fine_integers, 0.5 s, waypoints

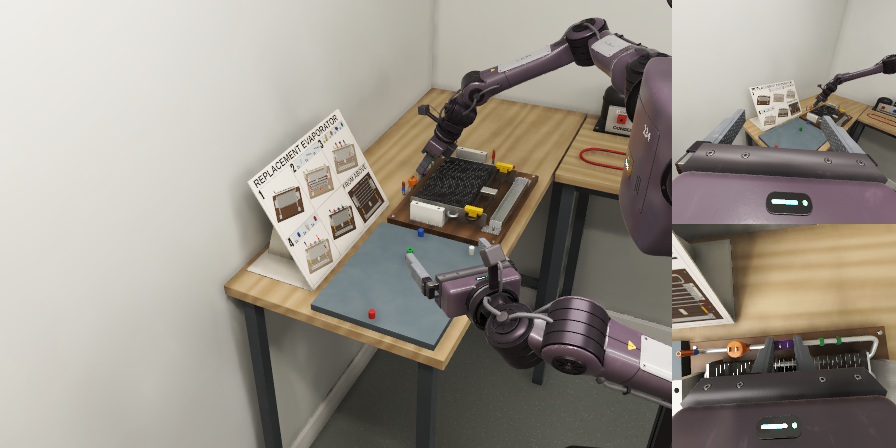R 529 -568 83, 45 -17 -88, -35 -94 0, 27. L 457 273 404, 44 -90 -7, -90 -44 -2, 110. Base. Camera 468 1141 1045, 15 -82 -56, -99 -15 -5
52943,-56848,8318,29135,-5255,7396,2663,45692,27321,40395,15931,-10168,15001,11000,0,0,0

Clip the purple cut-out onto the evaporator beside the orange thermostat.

53029,-56813,8398,29144,-5249,7378,3763,45691,27295,40366,15922,-10169,15011,11000,-2,3,0
